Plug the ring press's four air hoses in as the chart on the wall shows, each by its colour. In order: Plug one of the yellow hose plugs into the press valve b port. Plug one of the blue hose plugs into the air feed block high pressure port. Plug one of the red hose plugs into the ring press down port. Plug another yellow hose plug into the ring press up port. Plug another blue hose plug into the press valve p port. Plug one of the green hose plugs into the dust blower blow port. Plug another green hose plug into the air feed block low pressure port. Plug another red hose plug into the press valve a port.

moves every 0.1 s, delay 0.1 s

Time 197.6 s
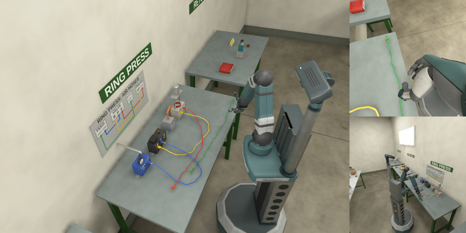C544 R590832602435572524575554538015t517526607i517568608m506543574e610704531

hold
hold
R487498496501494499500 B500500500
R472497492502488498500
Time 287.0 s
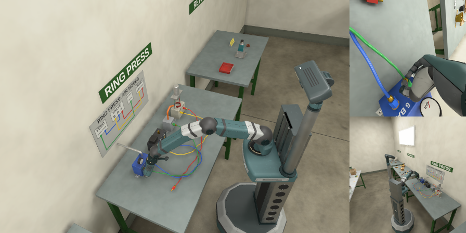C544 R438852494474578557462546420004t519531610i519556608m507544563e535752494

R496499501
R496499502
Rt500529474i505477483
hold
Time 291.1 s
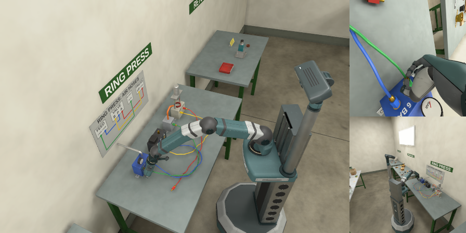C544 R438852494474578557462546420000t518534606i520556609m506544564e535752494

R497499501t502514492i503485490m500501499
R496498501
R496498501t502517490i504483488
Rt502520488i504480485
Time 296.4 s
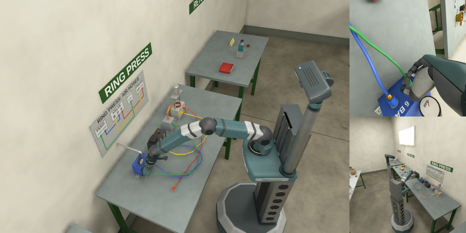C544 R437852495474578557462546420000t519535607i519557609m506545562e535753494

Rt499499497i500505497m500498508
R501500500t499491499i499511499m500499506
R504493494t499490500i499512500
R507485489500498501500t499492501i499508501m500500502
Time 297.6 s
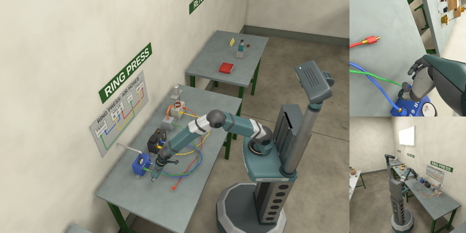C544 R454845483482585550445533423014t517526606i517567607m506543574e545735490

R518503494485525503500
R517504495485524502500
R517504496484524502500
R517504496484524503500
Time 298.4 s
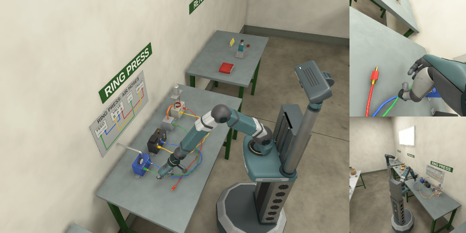C544 R469849478499599513405503470014t517526606i517567607m506543574e551727491

R517505498482522502500
R516505498482522503500
R517505497481522503500
R517505497481522502500
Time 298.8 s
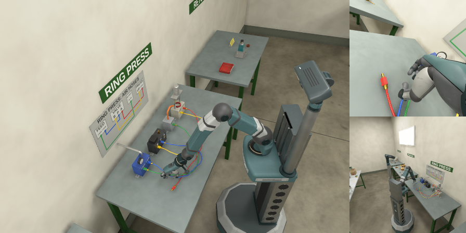C544 R476851476496599488400496502014t517526606i517567607m506543574e553725492

R518506497481521502500
R518506497480521502500
R518506497480520503500
R516506497481519503500
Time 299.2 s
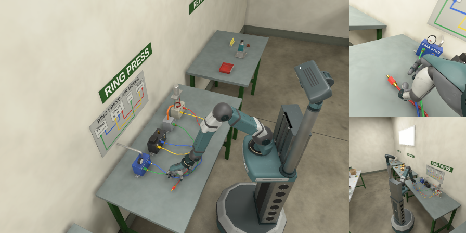C544 R483853474486592464406499533014t517526606i517567607m506543574e553725491

R514505497484515502500
R511504497487512501500
hold
R502501500497502500500
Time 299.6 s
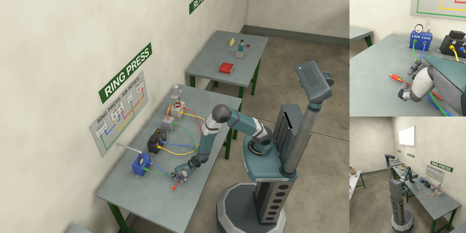C544 R489855473474581447415507553014t517526606i517567607m506543574e551727491

R500500500
R500500500500500500500
R500500500
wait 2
R493505495499500500500
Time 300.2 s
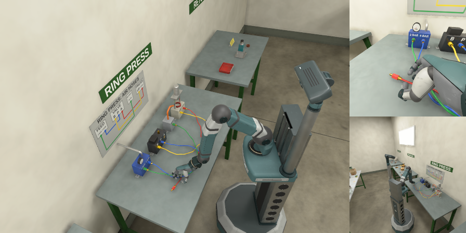C544 R489855473473580446417509554014t517526606i517567607m506543574e551727491

R485509489499499501500
R480512485498499501500
R480513485498499501500
R484513488499499501500
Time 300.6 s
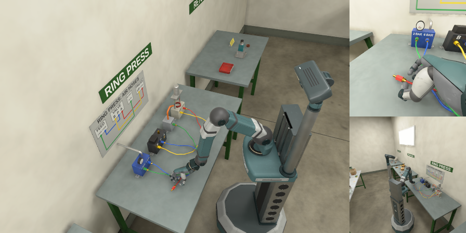C544 R484858469473579444416509554014t517526606i517567607m506543574e548731489

R489513492499499501500
R494512495
R498511498
R500507499
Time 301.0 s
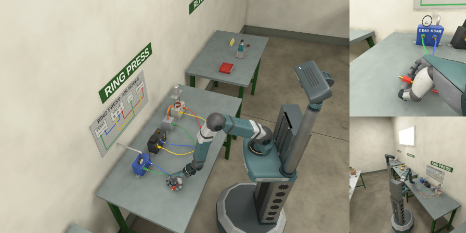C544 R479863464473577443415509553014t517526606i517567607m506543574e544738486

R500503500m500500501
Ri500496501
hold
Ri500496501
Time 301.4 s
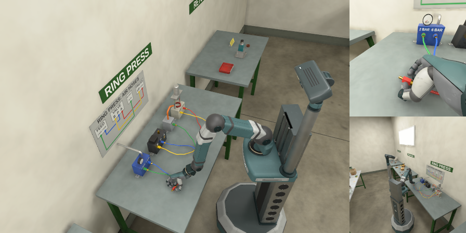C544 R479864464472577443415508552013t517526606i518565607m506543574e543739486

Ri500496501
Ri500496501
Ri500496501
Ri500496500
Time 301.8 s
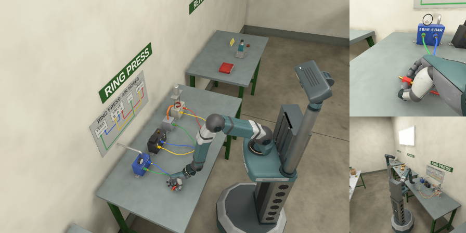C544 R479864464472577443415508552011t518526606i518560607m506543574e543739486

Ri500495500
hold
hold
Rt501511496i502492495m500500499
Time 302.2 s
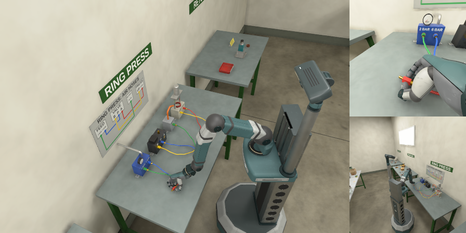C544 R479865464472577443415509552009t518526606i519556607m506543574e543739486

Rt502521491i504484489m500500497
Rt503528485i505478482m500500497
Rm500500497
Ri506477481m500500497
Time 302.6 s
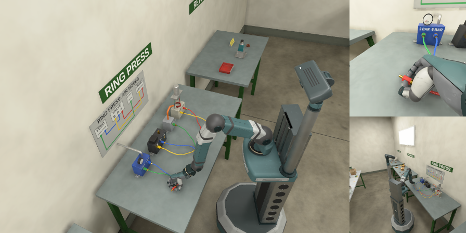C544 R479864464473577443415509552005t519530607i519556608m506544572e543739486

Rt501524484m500500497
Rm500500497
hold
Rm500500497
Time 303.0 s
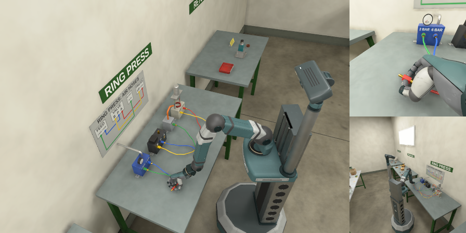C544 R479864464472577443415509552003t520532607i518556608m506545568e543739486

hold
Ri506476480m500500497
hold
Rm500501497
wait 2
R500491499
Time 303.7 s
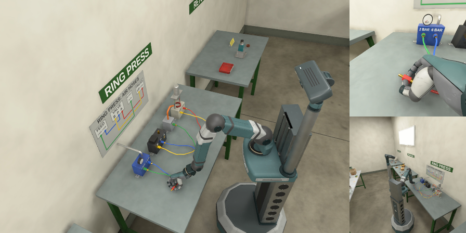C544 R479864464472577443415508552004t520532607i518557608m506545562e543739486

R502479499
R507467496t500520485
R515463494499499499500t499516488i505479483m500500499
R524464491499499496500t499512491i504482487m500500498
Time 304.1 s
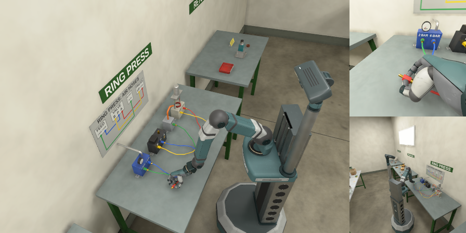C544 R481855464473577442415509552003t519533607i518557608m506546562e547732487

R532465489499499493500t498508493i503485490
R539468490499499490500t499511492i504483488m500500501
R542471492500499487500t500514490i504480485
R544475494501499483500t501516488i504478483
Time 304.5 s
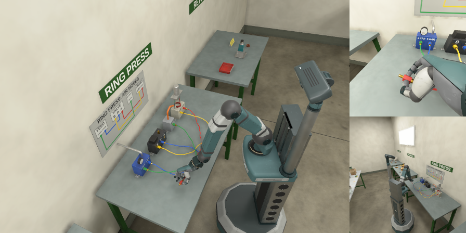C544 R495841461482579441416518551004t517533607i519557608m506545561e562717487

R545477495502499480500t502519486i506477481
R547480498503500479500t503521485i506475479
R548482501503501479500
R547485505504502479500
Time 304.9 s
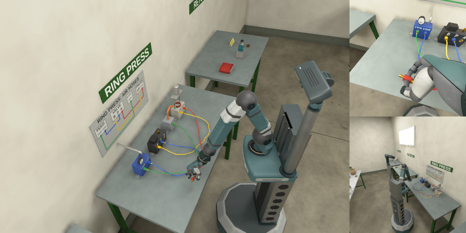C544 R515833460503583445423538552003t517533607i518557608m506546562e580706490

R547487508504503479500
R547489513504505479500
R545490519504508480500
R537487529503514482500
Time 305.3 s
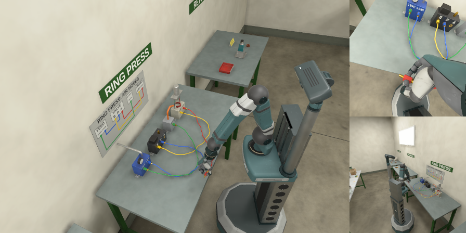C544 R534827466523583449440554559003t517533607i518557608m506546562e594701493

R527483538502519486500
R514480544501523491500
R504478547500525495500
R496478548500526497500
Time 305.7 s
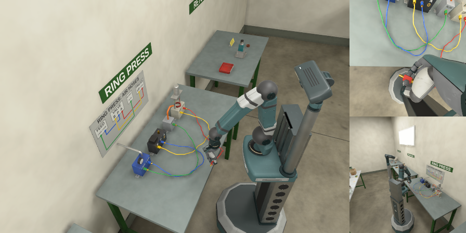C544 R543820481521580444468560574003t517533607i518557608m506546562e606698498

R493478548500526499500
R491479547500526500500
R489480548500526501500
R487485548500525503500
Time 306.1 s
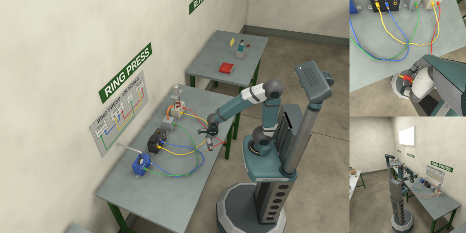C544 R539811500500580440497560580003t517533607i518557608m506546562e613698500

R485490549501525505500
R483496549501524507500
R481501548502523508500
R479507547503521509500
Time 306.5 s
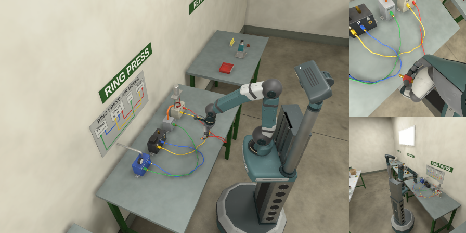C544 R531808519474580445520560578003t517533607i518557608m506546562e612698501

R478510547503519510500
R477513546503518511500
R476515545503517511500
R472520542503515510500
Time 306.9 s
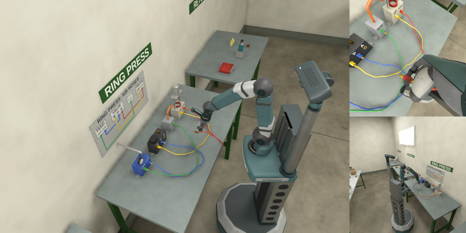C544 R520812537451576458531561573003t517533607i518557608m506546562e603699505

R469525538503511509500
R466531530502507507500
R464536522502504506500
R462540515501501504500
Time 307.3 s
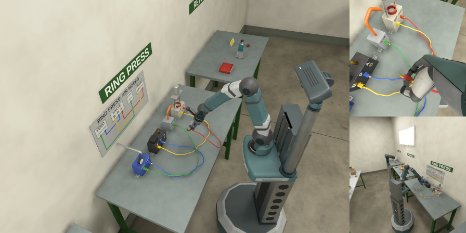C544 R506822549438571467534563570003t517533607i518557608m506546562e588704514

R461542510501499503500
R461542507
R462542506501498502500
R463539509
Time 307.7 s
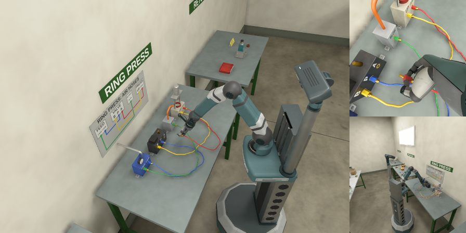C544 R490839552436569466532563571003t517533607i518557608m506546562e569715522

R465535511
R470526513500500501500
R474516513
R479508512
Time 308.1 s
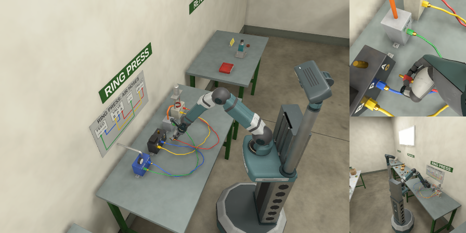C544 R476851556436569466530564571003t517533607i518557608m506546562e555728527

R483504510t503519487i506476480
R490502506t502515489i505478483m500500499
Rt501511492i504481486m500501498
R500500501t500507494i503485489
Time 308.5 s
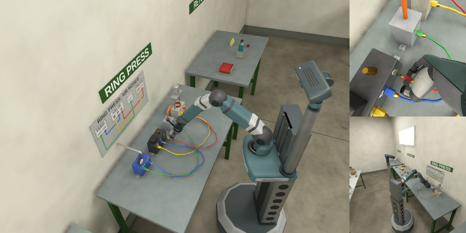C544 R470853559436568466530564571003t517533607i519557608m506546562e551734529

Rt500506495i503486491m500499500
Rm500499501
hold
hold
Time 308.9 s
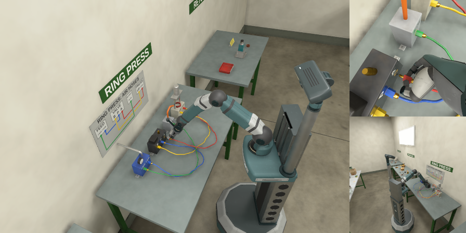C544 R470853559435568466530564571004t517532607i518557608m506545561e551734529

R499500501
R497499503
R497499503
R497500503500500500500
R497500503
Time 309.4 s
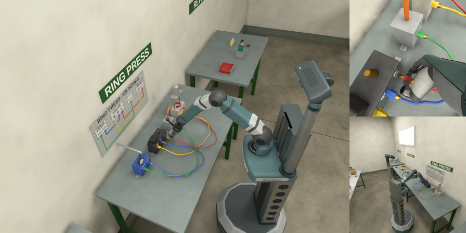C544 R469853560435568466530563571004t517532607i518557608m506545561e551734529

R497500502
R497500502
R497500501
R497500501500501500500
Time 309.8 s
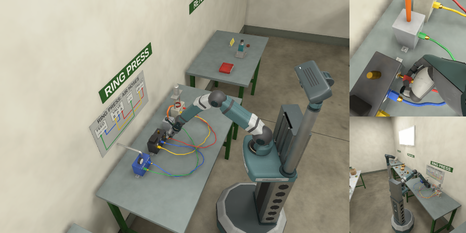C544 R468853561435568466530563571004t517532607i518557608m506545561e551735530

R497500501499501500500
hold
Rt501509494i504484489m500500501
Rt501512492i504481487
Rt502515491i505479485
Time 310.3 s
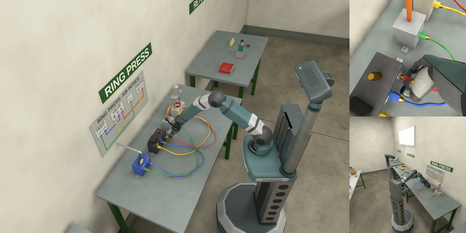C544 R467853561435568466531564571004t517533607i518557608m506545562e550736530

Rt502517489i505478483
Rt503520487i506476480
Rt503521486i506475479
hold
hold
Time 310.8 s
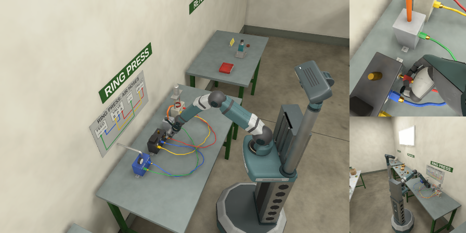C544 R467853561435568466531564571003t517533607i519557608m506545562e550736530

hold
R498500500
R496500501
R495499502
hold
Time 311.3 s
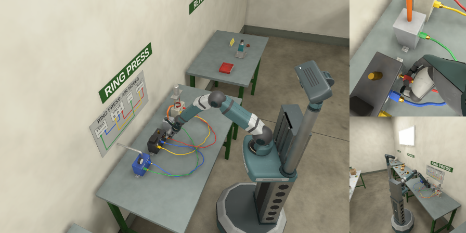C544 R467853561435568466531564571003t517533606i519557608m506545562e550736530

hold
hold
R496499501500500500500
hold
hold
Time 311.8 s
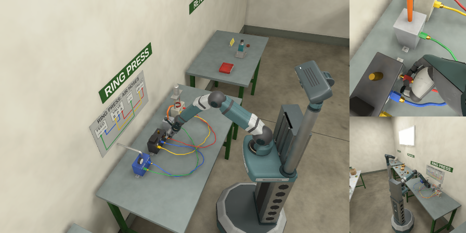C544 R467853561435568466531564571003t517533606i519557608m506545562e550736530

hold
hold
R494498502
R493498503
R494499502
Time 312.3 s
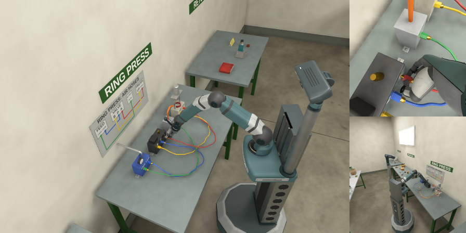C544 R466853561435568466531564570003t517533606i519557608m506545562e550737530

hold
hold
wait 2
R498499501t501512494i503485491
R500499500t499500500i500499500
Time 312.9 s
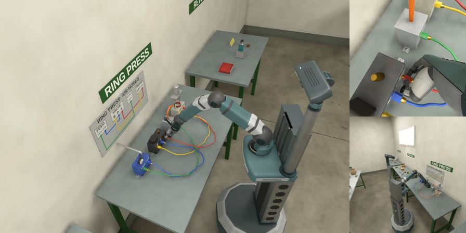C544 R466853561435568466531564570003t517533606i518557608m506545562e550737530

Rt500498500i500502500
Rt500495501i499503500
Rt500492499i499508499m500499503
R501500500t500492499i499509499m500498507
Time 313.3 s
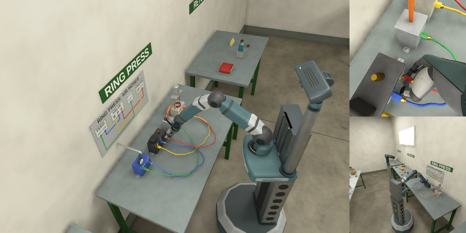C544 R466853561435568466531564571007t517531607i518560608m506545562e550737530

R505500498500501500500t500498499i499506499m500498507
R509499496499502500500t500502500i500501500m500499507
R510499495m500500505
R510499495499501500500
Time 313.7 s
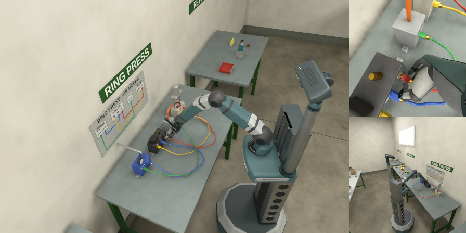C544 R468852561435568467532564570015t517525606i517568607m506543570e550735530

Rm500501502
R502499499
Rm500500501
Rt501504500i501495500
hold
